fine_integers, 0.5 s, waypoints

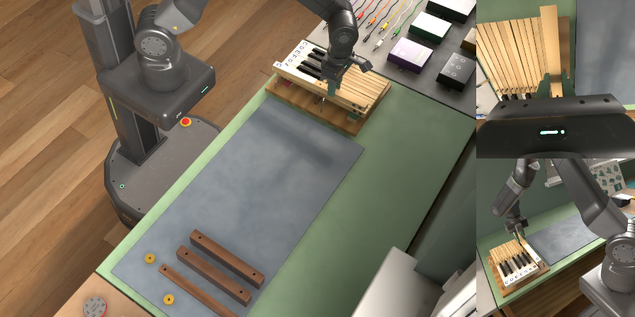R 541 223 110, 5 0 -100, 1 -100 0, 22. Base. Camera 918 -766 1258, -33 45 -83, 81 59 -1
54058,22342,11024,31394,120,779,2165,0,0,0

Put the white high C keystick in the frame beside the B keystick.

54013,22405,10772,31411,120,784,0,-1,-2,-2
